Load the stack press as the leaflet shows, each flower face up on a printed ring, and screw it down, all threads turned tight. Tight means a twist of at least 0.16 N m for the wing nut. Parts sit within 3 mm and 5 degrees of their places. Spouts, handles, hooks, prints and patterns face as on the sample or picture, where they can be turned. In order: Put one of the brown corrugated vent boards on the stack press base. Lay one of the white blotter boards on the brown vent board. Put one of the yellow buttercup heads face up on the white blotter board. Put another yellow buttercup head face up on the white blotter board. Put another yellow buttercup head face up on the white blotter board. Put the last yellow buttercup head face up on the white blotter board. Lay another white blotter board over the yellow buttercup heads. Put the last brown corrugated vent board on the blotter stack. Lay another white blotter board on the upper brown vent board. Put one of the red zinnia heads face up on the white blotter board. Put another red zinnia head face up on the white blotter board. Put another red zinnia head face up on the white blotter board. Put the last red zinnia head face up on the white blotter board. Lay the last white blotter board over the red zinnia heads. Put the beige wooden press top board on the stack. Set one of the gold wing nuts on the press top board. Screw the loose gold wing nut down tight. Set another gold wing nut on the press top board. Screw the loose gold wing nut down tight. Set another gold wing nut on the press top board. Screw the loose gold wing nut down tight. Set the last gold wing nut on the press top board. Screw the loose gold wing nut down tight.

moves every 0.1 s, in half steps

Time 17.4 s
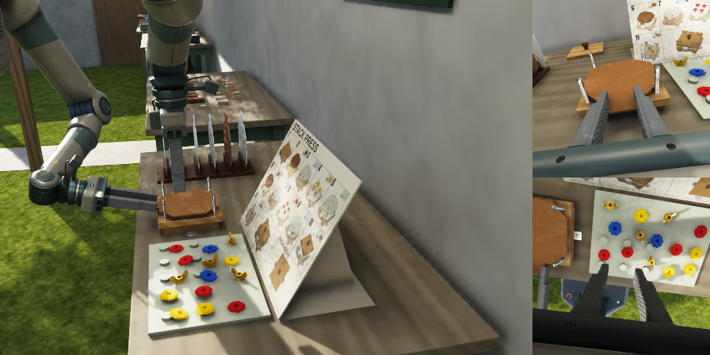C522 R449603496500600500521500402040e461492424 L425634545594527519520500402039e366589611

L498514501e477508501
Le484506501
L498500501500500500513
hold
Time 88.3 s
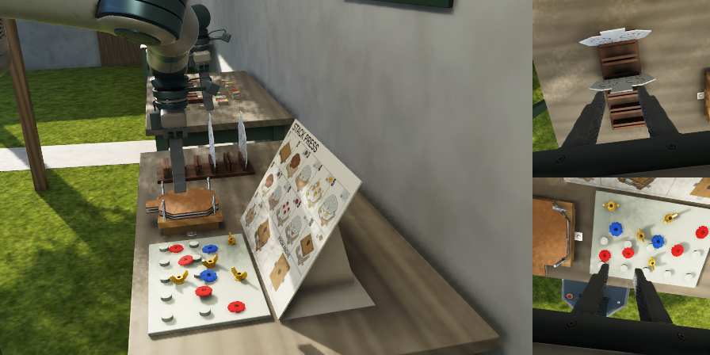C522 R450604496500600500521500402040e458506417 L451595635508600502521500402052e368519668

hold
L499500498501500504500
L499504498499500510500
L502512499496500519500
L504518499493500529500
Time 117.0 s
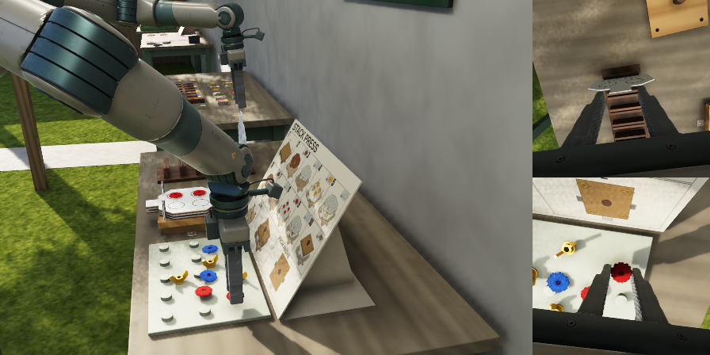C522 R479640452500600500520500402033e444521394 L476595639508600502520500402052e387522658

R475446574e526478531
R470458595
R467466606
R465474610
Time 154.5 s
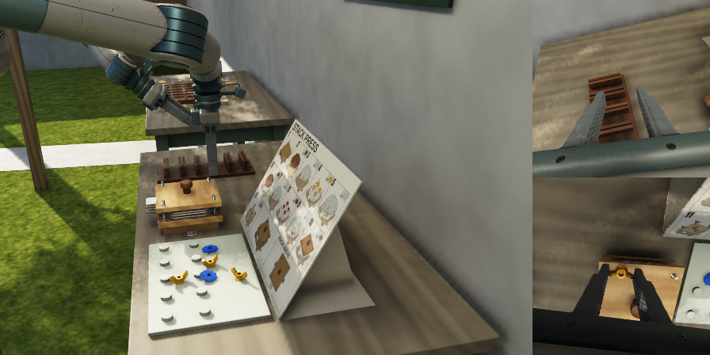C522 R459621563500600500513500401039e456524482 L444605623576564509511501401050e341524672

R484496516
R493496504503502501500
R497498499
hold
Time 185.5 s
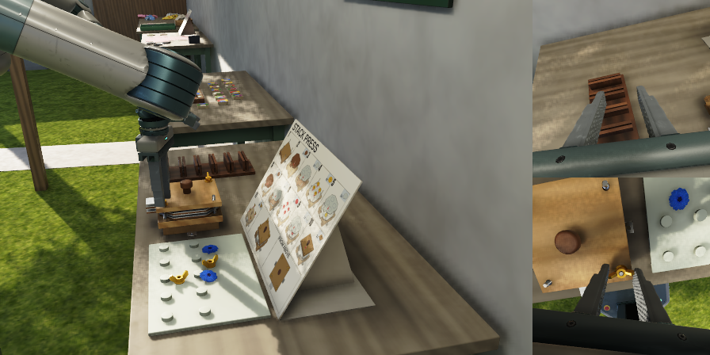C522 R432627530500600500489500401038e455540451 L444605622576564509511501401050e341524673

hold
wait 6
R498500497500500500514
hold
R499498498
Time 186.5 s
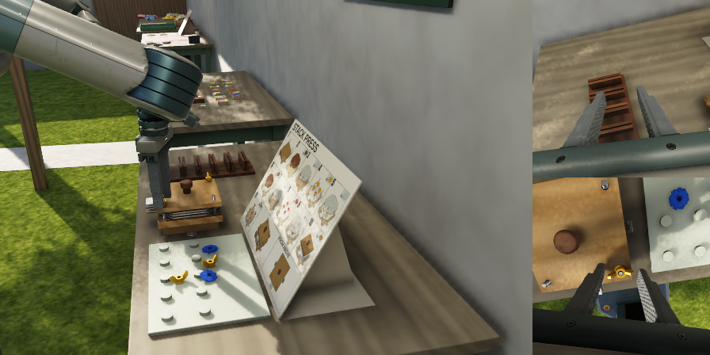C522 R432628530500600500489500401052e455540451 L444605623576564509511501401050e341524673

hold
R499490498
R499480498
R505470489500504500500
R512464475500510500500
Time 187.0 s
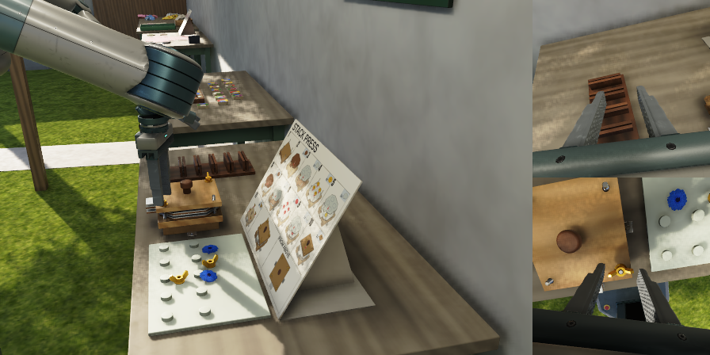C522 R432625530500600500489500401052e456538451 L444605623576564509511501401050e341524673

R528470455500520500497
R542488436500530500500e502484431
R554508423500536500500e495492417
R559522415500540500500e489498411
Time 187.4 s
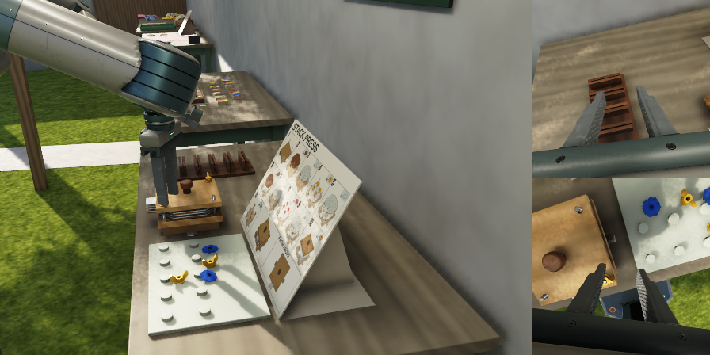C522 R437622523500600500477500403049e456536440 L444605623576564509511501401050e341524673

R562530413500542500500e483504413
R565534413500544500500e479504415
R565534413500544500500
R563536415500544500500
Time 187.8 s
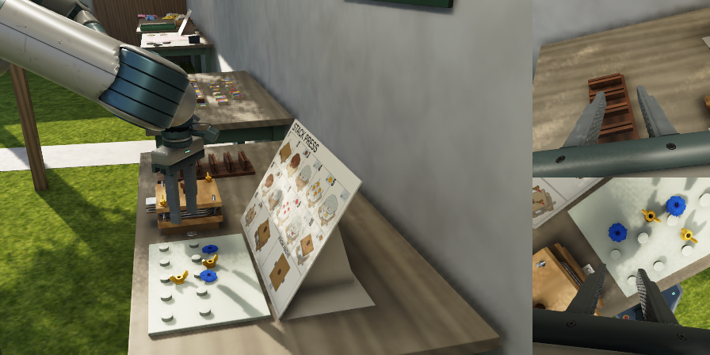C522 R450628506500600500450500414049e453536425 L444605622576564509511501401050e341524673

R563536415500544500500
R562534416499542498500
R554530426501538497500e479500447
R542522443501528497500
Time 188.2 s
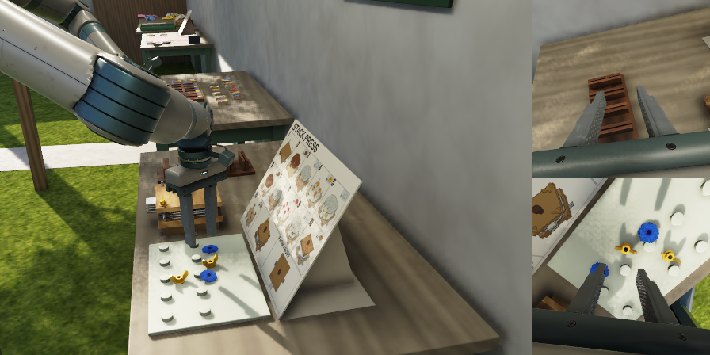C522 R460634492500600500430500429049e448537413 L444605622576564509511501401050e341524673

R526514463502518499500
hold
R503500493500504500500
hold
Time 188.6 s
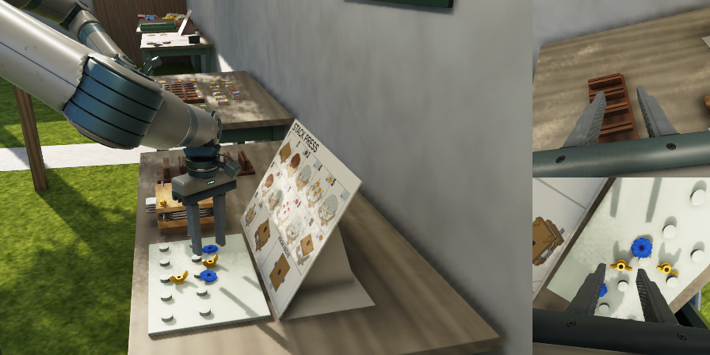C522 R464636487500600500424500435049e447537410 L444605622576564509511501401050e341524673

hold
R490498492500502500500
R481500482500506500500
R463500462500510500500
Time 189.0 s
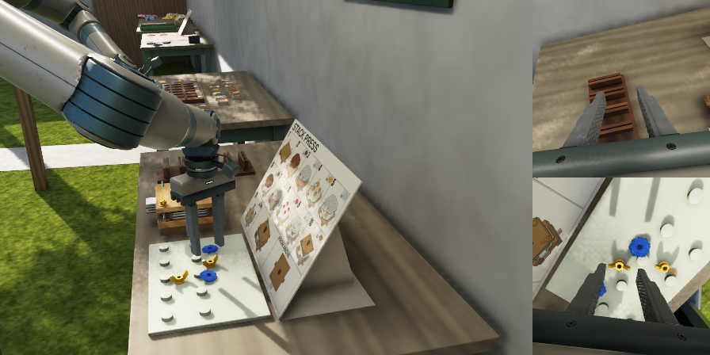C522 R463636487500600500423500436049e446537409 L444605623576564509511501401050e341524673

R448500448500516500500
R438498440500518500500
R440498439500520500500
R450498450500516500500e472496454
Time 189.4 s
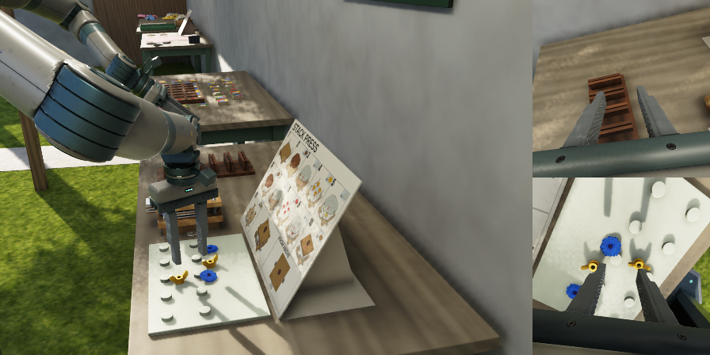C522 R454636477500600500417500444049e440538399 L444605622576564509511501401050e341524673

R464498464500512500500
R479500480
hold
hold
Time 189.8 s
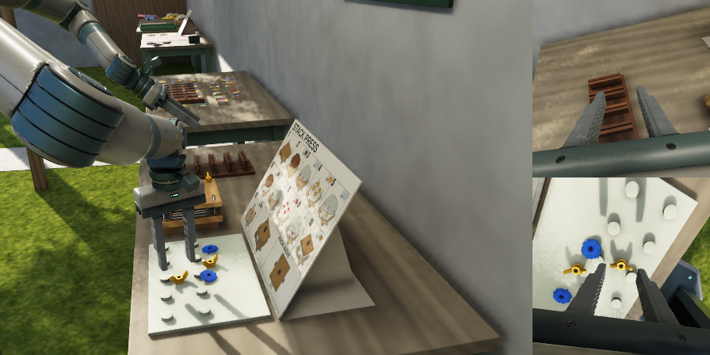C522 R449636473500600500414500449049e438537394 L444605622576564509511501401050e341524672

hold
R497508499
R497518499
R497532499
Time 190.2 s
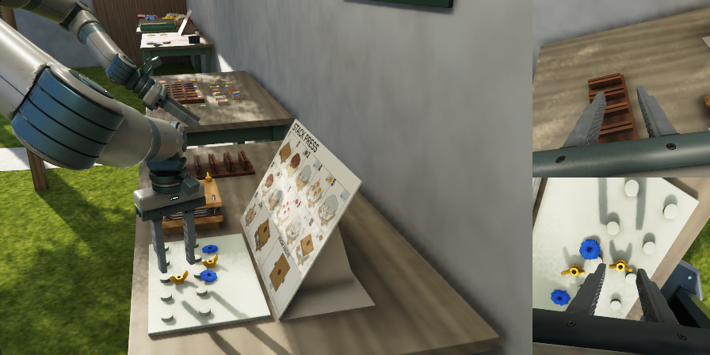C522 R449638473500600500414500449049e437538395 L444605622576564509511501401050e341524673

R499538498
R497534499
R499524498
hold
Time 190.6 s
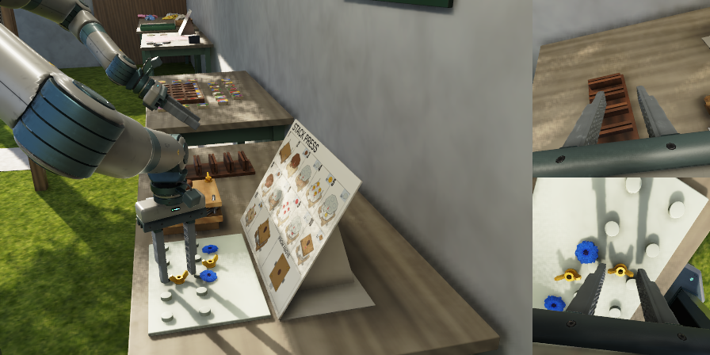C522 R449644473500600500414500449049e437541396 L444605622576564509511501401050e341524673

R499504498
hold
R497498499500502500493
hold
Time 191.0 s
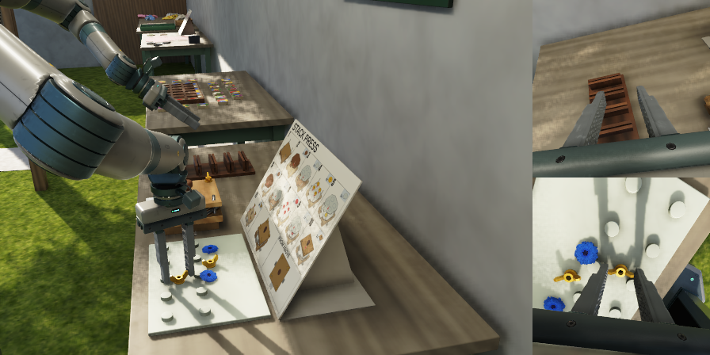C522 R449644473500600500414500449042e437542396 L444605622576564509511501401050e341524673

R497498499500500500493
hold
R499498498
R499488498
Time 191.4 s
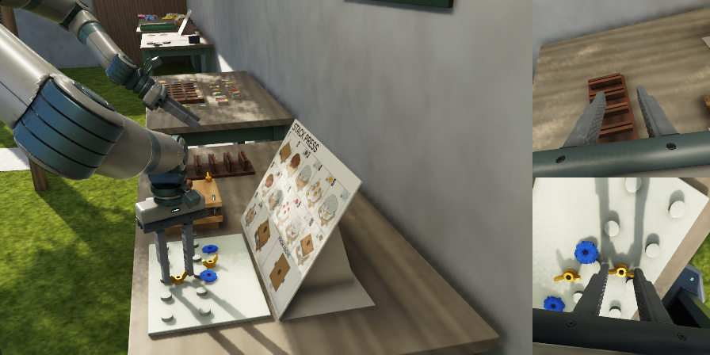C522 R449644473500600500414500449039e437542396 L444605622576564509511501401050e341524673

R498476501500500500493
R496458515500494500504e516480506
R489446534500488500500e525480519
R482440560500476500500e538482542
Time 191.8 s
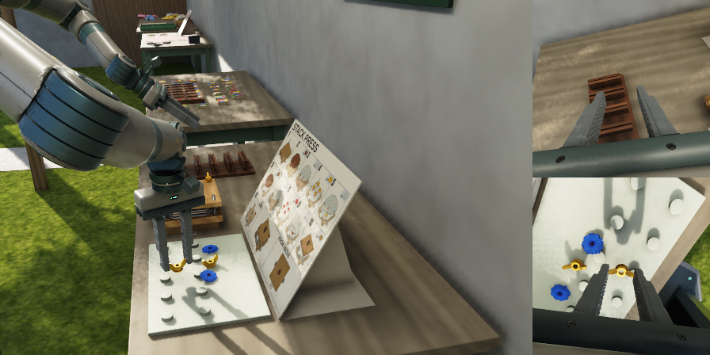C522 R448637476500600500416500445039e438539397 L444605622576564509511501401050e341524673

R478444582500468500500e545490564
R475448599500460500500e549494585
R472452605500458500500e550496597
R470456609500456500500e547498603
